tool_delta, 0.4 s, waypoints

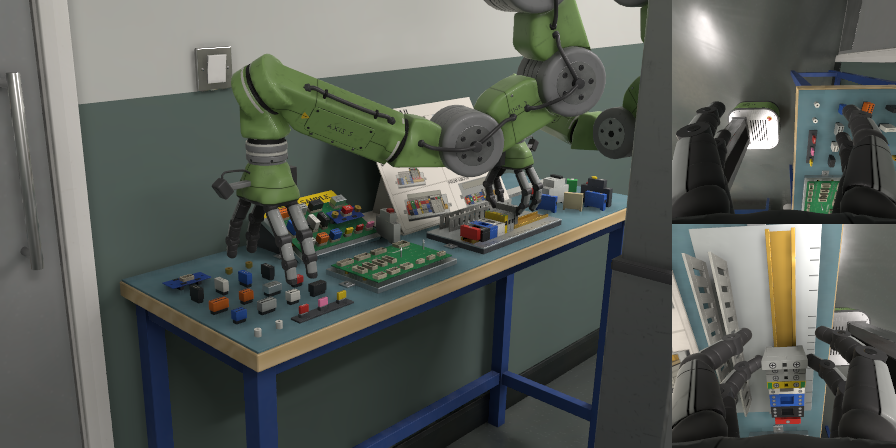R 402 475 1706, 7 100 6, 67 0 -74, 70, tips 18 -43 147, 18 43 147, -18 33 147, -18 -32 146. L -100 382 1072, 0 100 0, -66 0 75, 126, tips 18 74 147, 18 -74 147, -18 -74 147, -18 74 147. Base. Camera 545, 0 29 96, 100 1 0

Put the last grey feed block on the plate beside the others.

R495501508501501500501t500500500i500500500m500486497r500513497 L500500500
